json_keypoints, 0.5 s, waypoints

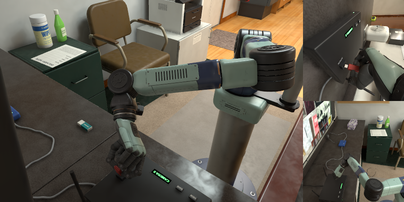R 78 687 83, 5 74 -67, -100 0 -8, 8, tips 17 30 106, 18 61 108, 6 45 63, -10 43 56, -22 42 51. Camera -227 920 590, 51 -62 -59, -77 -64 0
{"arm": {"points": [71.8, 597.8, 162.8, 91.5, 686.9, 83.7, 63.7, 686.7, 81.5], "thumb": [16.7, 30.2, 105.6], "index": [18.5, 61.4, 107.5], "middle": [6.5, 44.7, 62.6], "ring": [-10.3, 43.3, 55.8], "little": [-22.0, 41.7, 50.9]}}

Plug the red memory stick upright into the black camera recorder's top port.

{"arm": {"points": [75.1, 589.9, 152.8, 86.3, 685.5, 80.4, 66.3, 685.5, 80.0], "thumb": [17.2, 33.2, 104.0], "index": [19.5, 53.4, 103.6], "middle": [6.5, 44.0, 63.1], "ring": [-10.7, 42.9, 55.4], "little": [-21.3, 41.2, 51.3]}}
